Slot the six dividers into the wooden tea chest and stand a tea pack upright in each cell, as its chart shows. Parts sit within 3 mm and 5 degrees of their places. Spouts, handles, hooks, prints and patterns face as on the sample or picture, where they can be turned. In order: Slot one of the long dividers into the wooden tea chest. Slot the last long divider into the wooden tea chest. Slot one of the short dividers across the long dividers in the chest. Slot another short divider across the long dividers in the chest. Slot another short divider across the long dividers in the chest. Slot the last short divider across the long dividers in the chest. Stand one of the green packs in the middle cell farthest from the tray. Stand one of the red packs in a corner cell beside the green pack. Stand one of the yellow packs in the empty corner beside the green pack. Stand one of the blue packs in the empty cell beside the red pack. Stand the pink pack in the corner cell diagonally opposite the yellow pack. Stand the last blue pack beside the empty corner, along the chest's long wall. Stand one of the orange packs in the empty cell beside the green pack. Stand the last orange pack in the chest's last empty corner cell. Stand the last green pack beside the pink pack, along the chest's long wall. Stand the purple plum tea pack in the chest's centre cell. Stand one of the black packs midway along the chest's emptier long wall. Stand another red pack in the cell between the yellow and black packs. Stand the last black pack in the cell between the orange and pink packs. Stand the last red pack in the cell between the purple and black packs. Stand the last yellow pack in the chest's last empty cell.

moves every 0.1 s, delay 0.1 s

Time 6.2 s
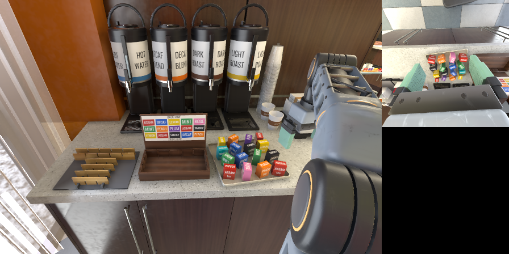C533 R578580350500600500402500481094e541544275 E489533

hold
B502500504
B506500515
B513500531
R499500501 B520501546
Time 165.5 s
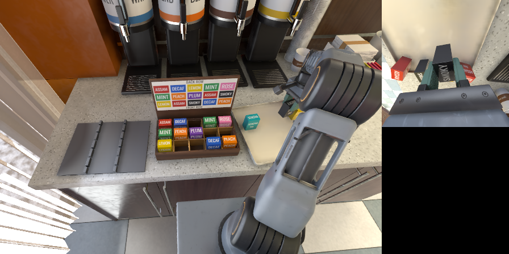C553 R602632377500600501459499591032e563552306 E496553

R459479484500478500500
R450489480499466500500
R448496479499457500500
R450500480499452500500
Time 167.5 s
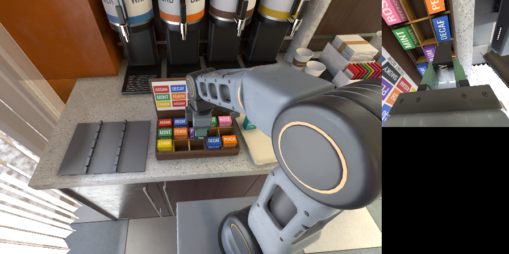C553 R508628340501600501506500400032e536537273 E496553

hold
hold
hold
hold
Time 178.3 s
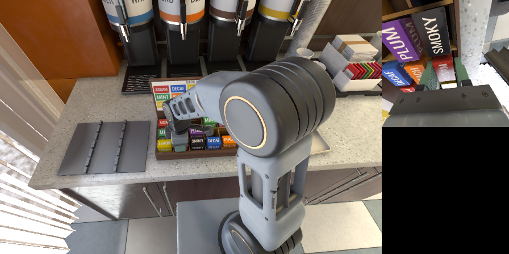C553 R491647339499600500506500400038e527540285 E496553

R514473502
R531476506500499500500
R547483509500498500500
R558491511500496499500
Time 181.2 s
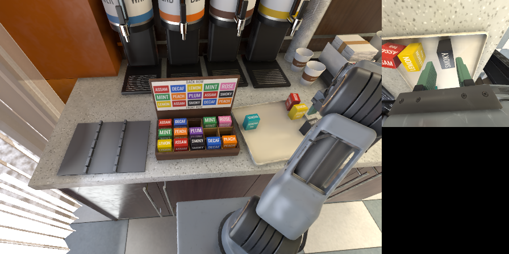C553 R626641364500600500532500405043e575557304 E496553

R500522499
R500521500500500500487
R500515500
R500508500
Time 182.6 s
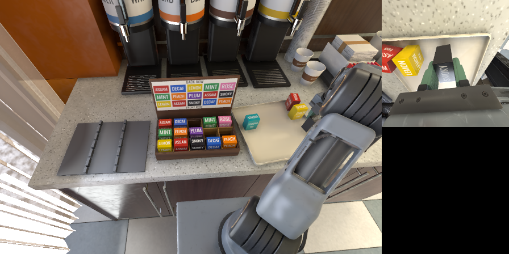C553 R626639364501600500532500405032e575557303 E496553

R492461498
R477469497
R461478496
R447488495
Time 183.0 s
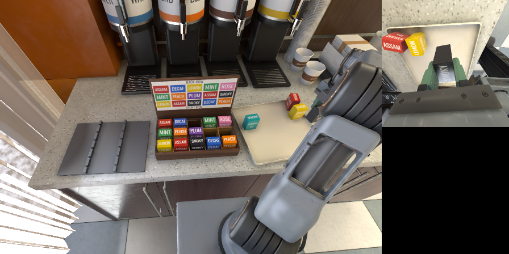C553 R617626363501600500532500405032e568550298 E496553

R440495494500501500500
R437499493500503500500
R436501493500506501500
R435501493500508501500
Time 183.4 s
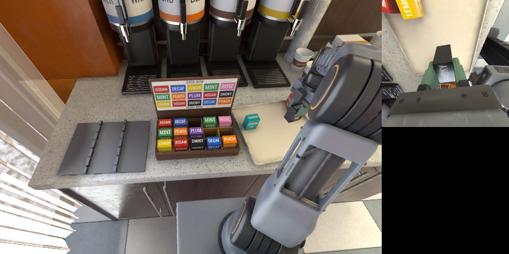C553 R591625360501600500528500404032e555542290 E496553

R436500494500508501500
R436500494500508501500
R435501494500509501500
R436501493500509500500
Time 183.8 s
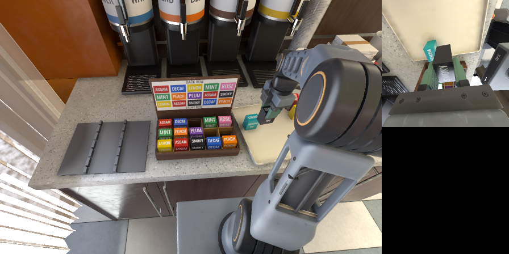C553 R565625357500600501517501401032e546539283 E496553

R436501493500508500500
R441504494500507501500
R450509495500505501500
R468512497
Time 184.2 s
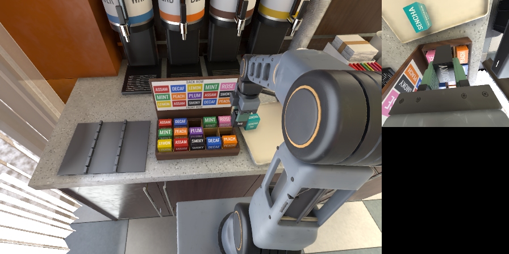C553 R541627355501600501507501400032e541537279 E496553

R483512499500501501500
R494508500
hold
hold
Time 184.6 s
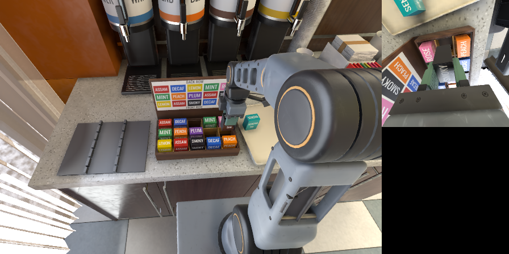C553 R536630354500600501506501400032e540538280 E496553

hold
R501508500
R501516500
R501525500
R501529500
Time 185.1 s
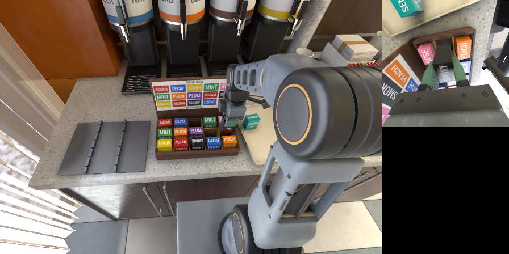C553 R537636354500600501506501400032e540539283 E496553

R500531499
R500528500
R500522500
R500515500500500500506
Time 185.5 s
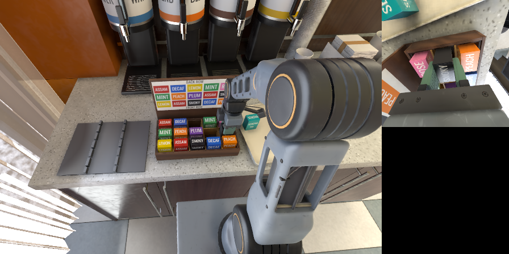C553 R537646354500600500506500400032e540541290 E496553

R500507500
hold
hold
hold
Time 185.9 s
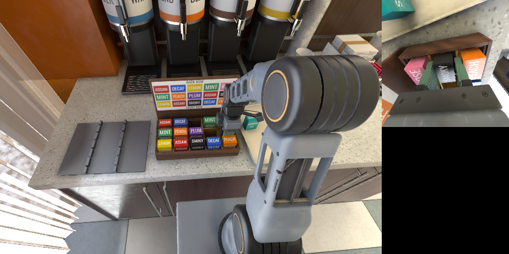C553 R537649354500600500506500400038e539541292 E496553

hold
R500493500
R501485500500500500505
R506475501
R513471503
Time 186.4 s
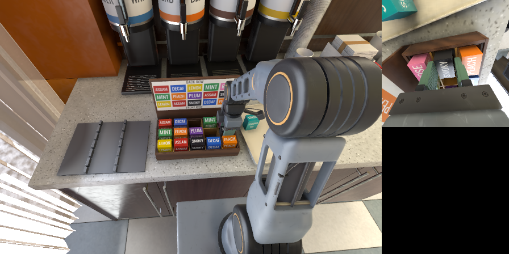C553 R538644354500600500506500400039e540540288 E496553

R529476509
R544485515500502500500
R554493523500509500500
R557497527500519500500
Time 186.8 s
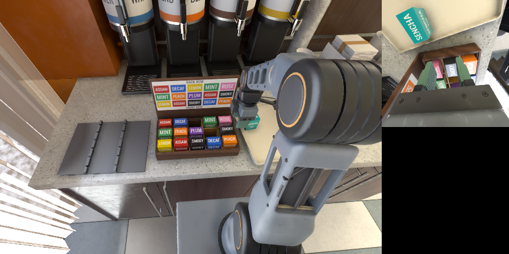C553 R554636360499600501501501400043e544540289 E496553

R557500530500532500500
R556501532499542500500
R555501534499548499500
R554501535500548499500
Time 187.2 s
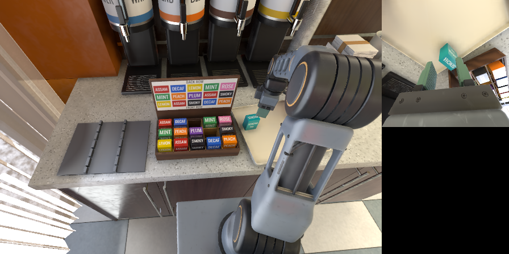C553 R580636375499600500442499418043e553547301 E496553

R555500536500549499500
R556500537500549499500
R556501537500548499500
R554502536501547499500
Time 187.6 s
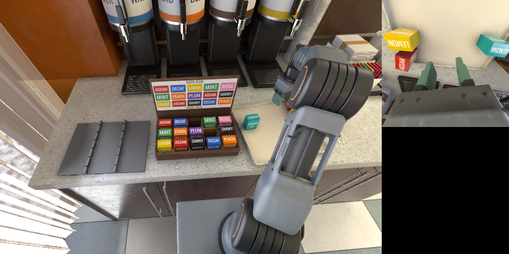C553 R600636388500600500406500466043e565561315 E496553

R549505532501538499500
R543507527500528499500
R530510519500516500500
R518512511501507500500
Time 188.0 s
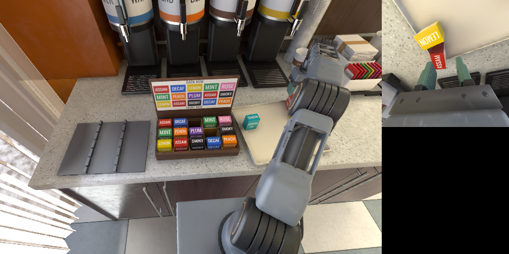C553 R618638398500600500400500507043e576582325 E496553

R507508505501502499500
R502503502
hold
R500501501500500500500
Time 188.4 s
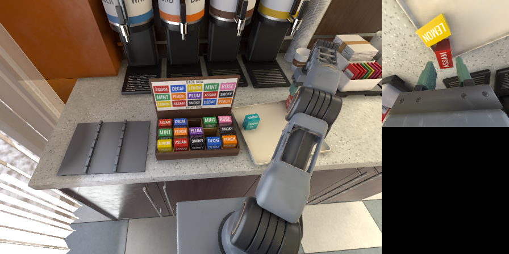C553 R620640400501600500400500509043e577586326 E496553

hold
hold
R500508500
R501516501
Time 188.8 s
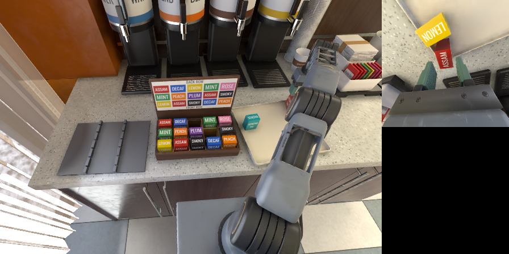C553 R620643400500600500400500509043e577586327 E496553

R501521501
R501520501500500500487
R500514499
R500508500
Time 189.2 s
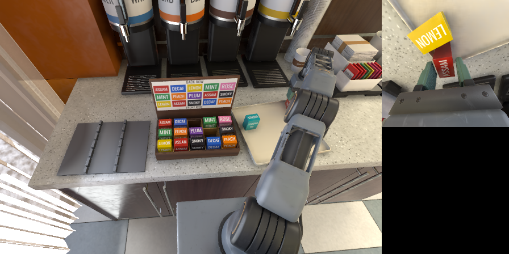C553 R620649400500600500400500509042e578589327 E496553

R500502500
hold
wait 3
R500493500
R500484500
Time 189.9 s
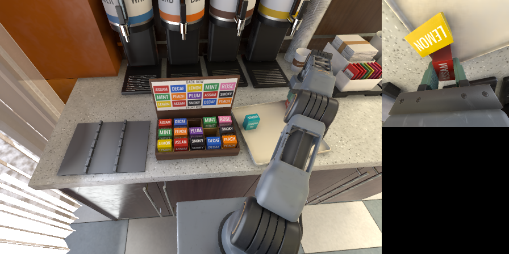C553 R620650400500600500400500509032e578589327 E496553

R500468500
R499457499
R496455497
R492462493500497500500
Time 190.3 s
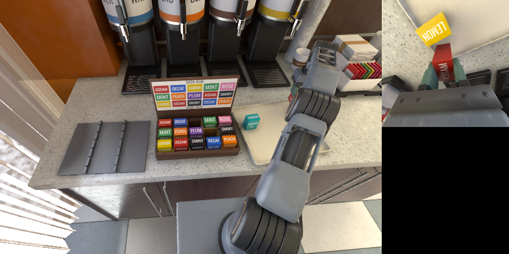C553 R620636400500600500400500509032e577585326 E496553

R483474487500491500500
R474484480500485500500
R466490474500481500500
R457494468500472500500
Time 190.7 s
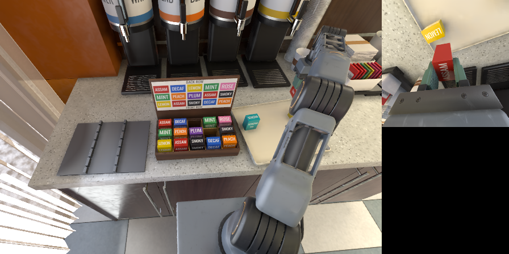C553 R612626394501600501400501494032e570566318 E496553

R448497463499464501500
R443499461499460501500
R443501462499461500500
R442501462499461500500
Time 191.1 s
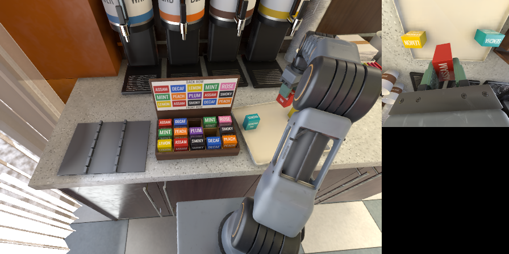C553 R587625377501600501420501441032e557548302 E496553

R441501464499461501500
R439501466499460501500
R439501468499460501500
R437500470499460500500
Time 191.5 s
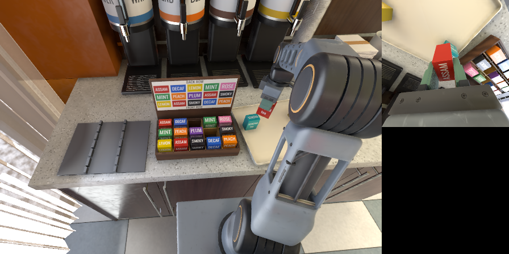C553 R566625365500600501458501409032e546540287 E496553

R437500473500463500500
R436501477500473501500
R435501482499483501500
R440504492
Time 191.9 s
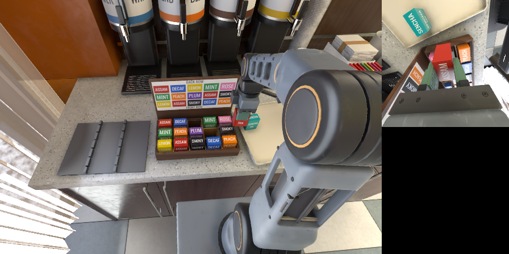C553 R540625354500600501502501400032e540537277 E496553

R448508499499498501500
R467512503
R484513503
R494509503
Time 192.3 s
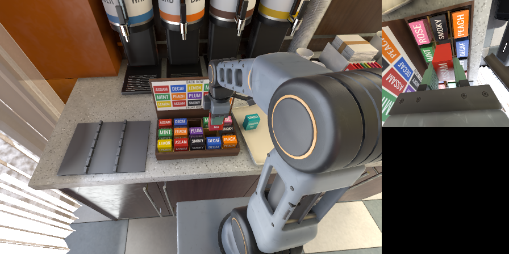C553 R522628353500600501506501400032e537538280 E496553

R498504501500500500500
R500500501
hold
R500501500
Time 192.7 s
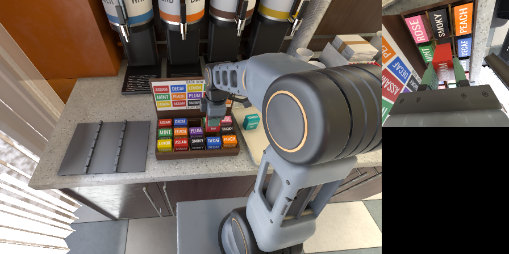C553 R521630353500600501506501400032e537538281 E496553

R500508500
R500516499
R500525499
R500529499500500501500
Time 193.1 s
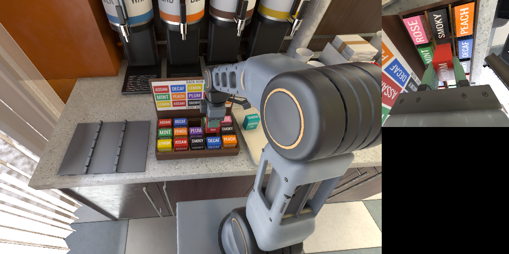C553 R521636353500600500506500400032e536539284 E496553

R500530500
R501528500
R501521500
R500513500500500500506
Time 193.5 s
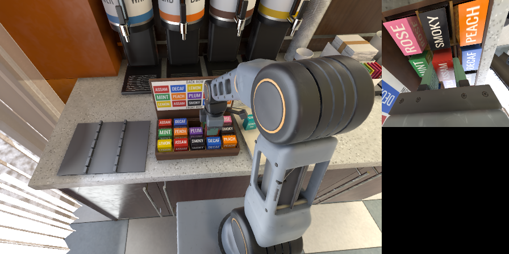C553 R521646353499600500506500400032e535541290 E496553

R500506500
hold
hold
hold
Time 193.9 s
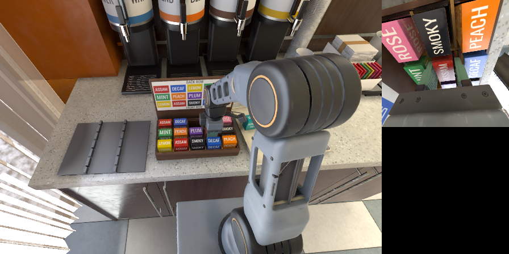C553 R521649353499600500506500400038e535541291 E496553

R500500500
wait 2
R500493500
R501486500500500500505
R505478501
R512474504
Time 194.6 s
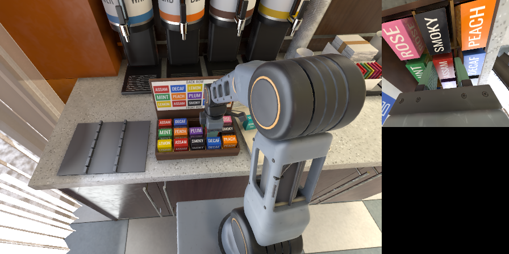C553 R522644353499600500506501400040e536540288 E496553

R527476509500499500500
R542482514500498500500
R553490517500497499500
R558496519500496499500
